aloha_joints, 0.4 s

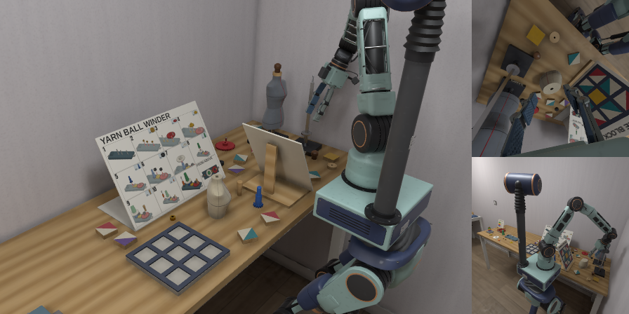R joints 35 24 -19 105 33 63 56, 395 -274 214, 22 30 -93, -80 60 0, 66. Torso joints 348. Base. Camera -394 1052 832, 58 -66 -48, -74 -67 3
[0.602, 0.418, -0.333, 1.831, 0.573, 1.104, 0.983, 0.48, 0.348, 0.000, 0.000, 0.000]

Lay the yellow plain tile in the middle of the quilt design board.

[0.598, 0.405, -0.338, 1.822, 0.564, 1.123, 0.997, 0.48, 0.306, 0.000, 0.000, 0.000]
